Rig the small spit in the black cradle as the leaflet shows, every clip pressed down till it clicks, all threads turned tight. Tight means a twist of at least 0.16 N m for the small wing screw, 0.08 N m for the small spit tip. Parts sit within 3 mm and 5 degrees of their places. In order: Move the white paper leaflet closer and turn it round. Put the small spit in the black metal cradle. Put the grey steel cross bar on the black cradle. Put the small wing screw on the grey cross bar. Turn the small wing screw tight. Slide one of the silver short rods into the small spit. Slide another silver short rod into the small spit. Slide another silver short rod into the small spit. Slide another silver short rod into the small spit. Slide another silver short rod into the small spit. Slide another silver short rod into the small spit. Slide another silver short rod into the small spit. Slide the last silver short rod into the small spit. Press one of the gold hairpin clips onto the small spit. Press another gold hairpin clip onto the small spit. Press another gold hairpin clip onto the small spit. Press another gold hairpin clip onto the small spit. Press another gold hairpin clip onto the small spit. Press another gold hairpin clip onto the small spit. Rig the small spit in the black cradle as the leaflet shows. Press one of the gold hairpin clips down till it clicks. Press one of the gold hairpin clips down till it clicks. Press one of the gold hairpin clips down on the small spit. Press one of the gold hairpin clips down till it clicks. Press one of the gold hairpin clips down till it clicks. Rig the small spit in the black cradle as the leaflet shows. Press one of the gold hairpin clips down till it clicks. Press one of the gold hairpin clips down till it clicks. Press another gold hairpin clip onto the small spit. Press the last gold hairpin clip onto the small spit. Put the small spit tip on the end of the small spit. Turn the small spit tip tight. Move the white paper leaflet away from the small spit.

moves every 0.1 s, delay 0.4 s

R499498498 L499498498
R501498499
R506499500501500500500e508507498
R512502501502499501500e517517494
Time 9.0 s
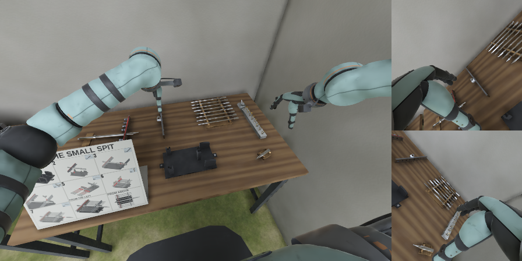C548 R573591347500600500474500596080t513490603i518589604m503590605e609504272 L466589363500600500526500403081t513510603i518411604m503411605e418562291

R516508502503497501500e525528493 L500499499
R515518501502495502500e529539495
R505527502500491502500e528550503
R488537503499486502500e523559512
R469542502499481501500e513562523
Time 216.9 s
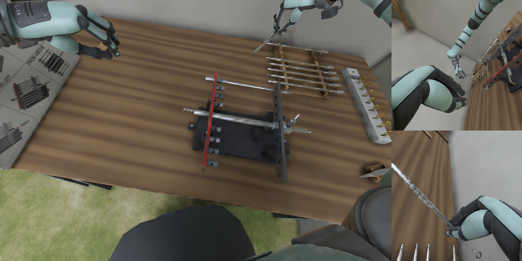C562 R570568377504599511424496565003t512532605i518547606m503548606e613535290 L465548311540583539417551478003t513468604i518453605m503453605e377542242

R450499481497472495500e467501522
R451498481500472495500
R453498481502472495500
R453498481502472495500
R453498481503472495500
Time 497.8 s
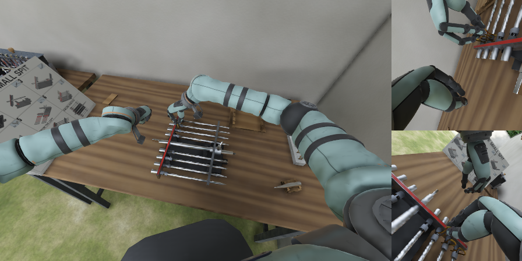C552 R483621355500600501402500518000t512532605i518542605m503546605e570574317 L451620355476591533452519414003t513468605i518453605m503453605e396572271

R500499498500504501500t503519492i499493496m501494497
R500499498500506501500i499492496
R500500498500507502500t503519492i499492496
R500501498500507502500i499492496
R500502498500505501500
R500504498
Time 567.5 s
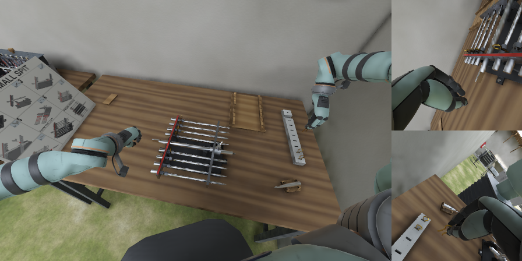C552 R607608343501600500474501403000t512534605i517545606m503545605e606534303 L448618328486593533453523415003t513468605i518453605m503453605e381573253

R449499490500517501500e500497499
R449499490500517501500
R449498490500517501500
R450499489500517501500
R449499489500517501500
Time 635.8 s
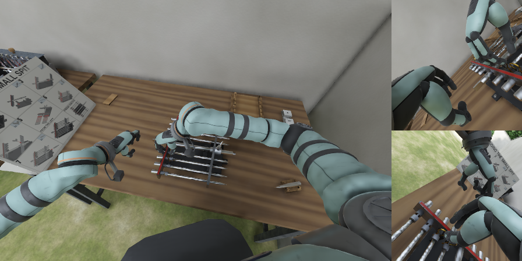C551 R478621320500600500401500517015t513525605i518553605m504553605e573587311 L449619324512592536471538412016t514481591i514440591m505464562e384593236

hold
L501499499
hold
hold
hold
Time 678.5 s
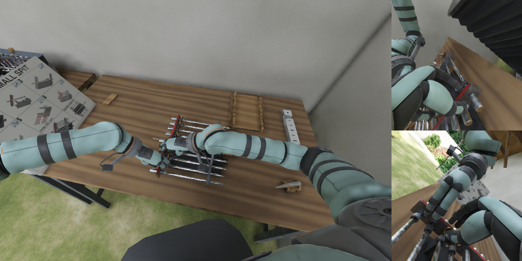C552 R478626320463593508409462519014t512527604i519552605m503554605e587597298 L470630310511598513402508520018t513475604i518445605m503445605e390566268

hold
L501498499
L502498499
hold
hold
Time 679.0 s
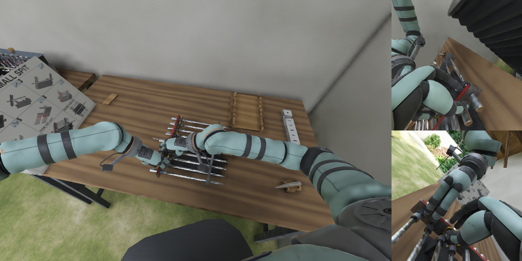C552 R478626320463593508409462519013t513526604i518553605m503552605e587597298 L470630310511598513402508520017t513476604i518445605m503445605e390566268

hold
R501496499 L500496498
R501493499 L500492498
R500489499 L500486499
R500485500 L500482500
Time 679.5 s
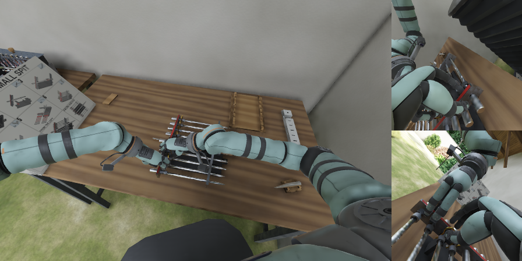C552 R478626320463593508409462519013t513526604i518553605m503552605e587597298 L471630310511598513402508520017t513476604i518445605m503445605e390566268

R501486504 L502483504
R502489510500501499500 L503487509500500501500
R504493517500502499500e498493506 L504492516500500502500
R505497523500503499500 L505496522501500502500
R505499525500503499500 L506498524501500502500
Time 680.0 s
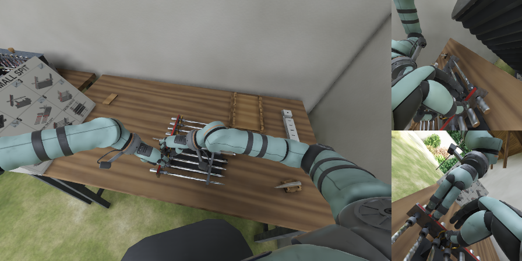C552 R478622320463593508409462519013t513526604i518553605m503552605e587595299 L471625310511598513402508520017t513476604i518445605m503445605e389563268

R505499525500503499500 L506499524501500502500
R505498525500503499500 L506499524501499503500
R505498525500503499500 L505498523501499503500e519497514
R505500523500503499500 L505499522501499502500e519498513
R504501521500503499500 L505500520501500502500
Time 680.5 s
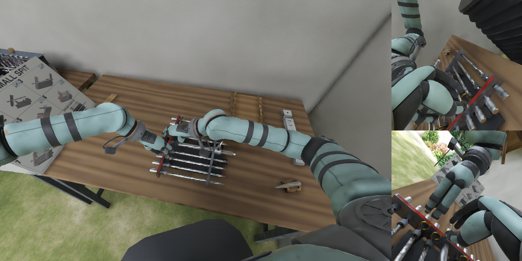C552 R480619331465593509410464523013t513526604i518553605m503552605e587591303 L473621320508599514402505520017t513476604i518445605m503445605e395561274

R503503515 L503504514501500502500
R502506507 L502506508
R500505501 L501505502
R499503499 L499503499
L499501498
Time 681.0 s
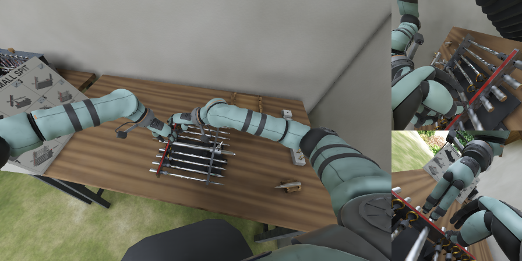C552 R483620345467594510410466528013t513526604i518553605m503552605e585586306 L476622333504599514402501520017t513476604i518445605m503445605e405561281

hold
L500499499
hold
hold
R500500499 L500500498
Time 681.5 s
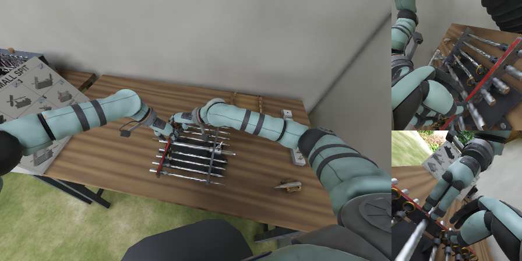C552 R483623347467594510410466528013t513526604i518553605m503552605e585587306 L476625335503599515402500520017t513476604i518445605m503445605e408563282

R500501499500501500500 L500502498
R500503498 L500504499
R500506498500501500500 L500506499
R500507499500502500500 L500506498
R499506499 L499506498
R500504499 L499505498
R500502499500501500500 L500502499
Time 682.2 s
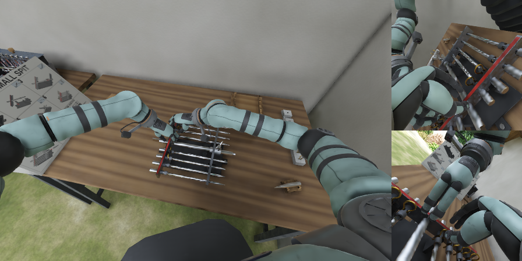C552 R483624347468594511411466529013t513526604i518553605m503552605e585588306 L476627335503599515402500520017t513476604i518445605m503445605e408564282

L500500499
hold
Lm501499501
Lt500496500i500504500m500504500
hold
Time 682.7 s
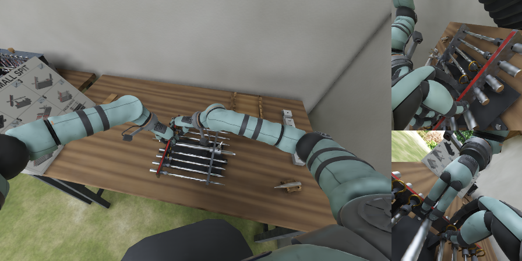C552 R483628347468594511411466531013t513526604i518553605m503552605e584590305 L476630335503599515402500520017t513476604i518445605m503446605e408566282

Lt500496500m500504500
Lt500496500i500504500m500504500
Lt500496500i500504500m500504500
Lt500496500i500504500
Lt500501500i500504500m500499501
Lt500494498i500503499m500501500
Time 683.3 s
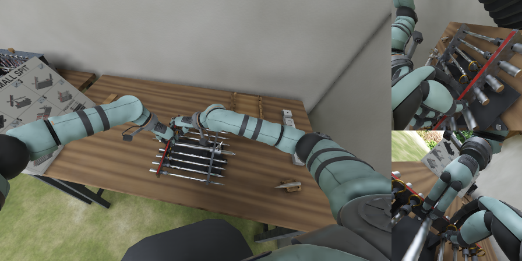C552 R483628347468594511411466531013t513526604i518553605m503552605e584590305 L476630335503599515402500520010t513472604i518449605m503449605e408567282

Lt502480492i499511495m501505498
Lt504469484i498519490m501510495
Lt505466480i498521488m501511494
Li498522488m500511494
R500499498 Lt505468481
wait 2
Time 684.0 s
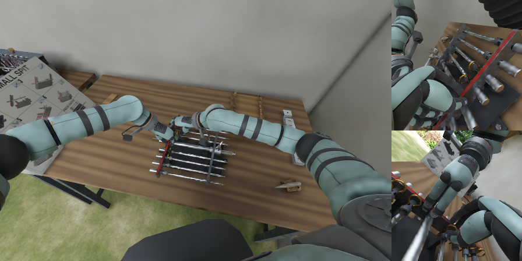C552 R483628347468594511411466531013t513526604i518553605m503552605e584590305 L476630335503599515402500520002t513468604i518453605m504453604e408567282

Rt500504500i500495500m500495500
hold
Ri500495500m500495500
Rt500504500i500495500m500494500
Ri500495500m500494500
Rt500503500i500495500m500499499
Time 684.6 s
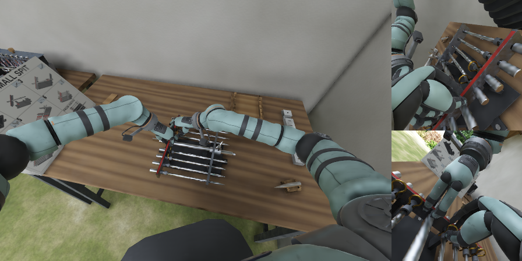C552 R483628347468594511411466531012t513527604i518552605m503552605e584590304 L476630335503599515402500520002t513468604i518454605m502453604e408567282

Rt500504500i500498500m500500499
Rt500505498i499495498m500495498
Rt502518492i498486493m501490496
Rt504529484i498478488m501485493
R500498499t505532481i498476486m501485492
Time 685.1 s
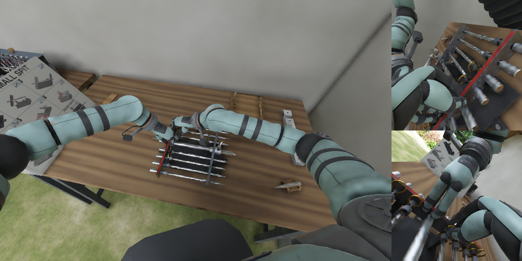C552 R483628347468594511411466531001t513532604i518546606m503546606e584590304 L476630335503599515402500520002t513468604i518453605m502453604e409567282

R501496499t505531481 L500499499
R501495499 L500500499
R500493499m500485491 L500501499
R500491499 L500502499
R500490499 L500503499
R500489499
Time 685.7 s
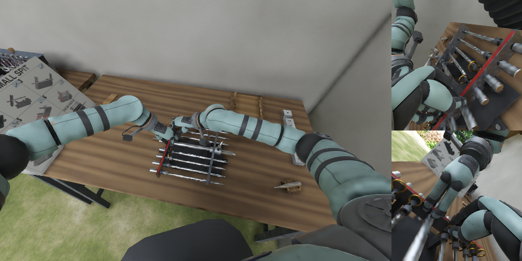C552 R483628347468594511411466531000t513535603i518544605m504545606e584590304 L476630335503599515402500520002t513468604i518454605m502453604e409567281

R501488499 L500504499
R501489499
hold
hold
hold
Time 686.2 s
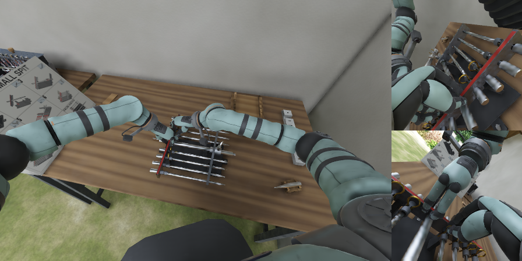C552 R483626347468594511411466531000t513535604i518543605m504544606e584590305 L476630335503599515402500520002t513468604i518454605m502453604e408567281

hold
hold
hold
hold
R500499500
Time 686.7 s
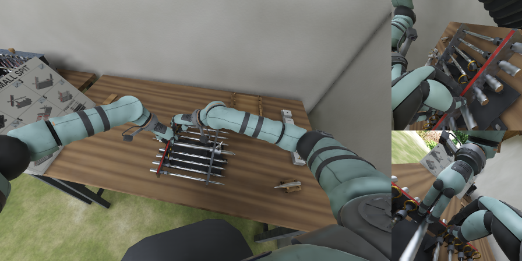C551 R483625347468594511411466531000t513535603i518543605m504544606e584589306 L476631336503599515402500520002t512468604i518454605m502453603e409567282

Lt504468481
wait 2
R500500500500499500500t503525486i498481490m500489493 L500503499t503473487i499518491m502508497
R500501500500497500500t502519491i498485493m500491495 L500502499t502479491i499514494m502506498
R500502500500496500500t502516493i499488494m500492496 L500501499t502483493i499511495m502505499
R500502499500495500500t501513495i499489495m501494497 L500500499t501486494i500509496m501504499
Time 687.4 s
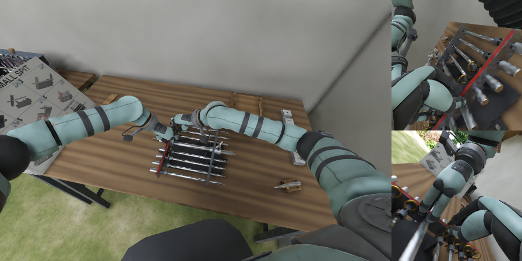C551 R483625348468594511411466531000t513535603i518543605m504544606e584589306 L476631336503599515402500520002t512468604i518454605m502453603e409567282

R500502499500496500500t500511496i498491496m500494497 L500499499t501488496i499508497m500503500
R500501499500497500500t500509497i497494498m500496498 Lt500491497i500506498m500502499
Rt500503499i500498499m500499499 L500499499t500497499i500502499m500501499
Rt501500500i501500500m500501500 Lt500500499i500499500m500499500
Rt500499500i501501500m500501500 Lt500501500i500499500m500499500
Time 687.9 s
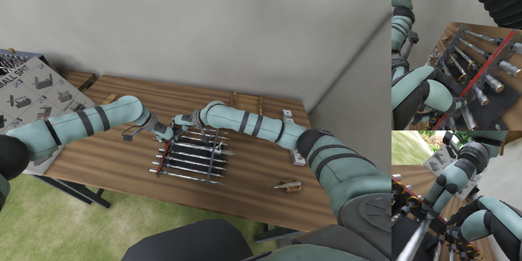C552 R483626347467594509410466526000t514533604i521543605m503544606e584587306 L476630335503599515402500520003t512469604i517453605m504453604e408567282

Rt500499500i501502500m500502500 Lt500501500i500498500m500498500
Rt500498500i501502500m500502500 Lt500502500i500498500m500497500
Rt500495499i501507499m501507499 Lt500505500i500495500m500494500
Rt500494500i499507500 Lm500493501
Rt500496500 Li500496500m500492501
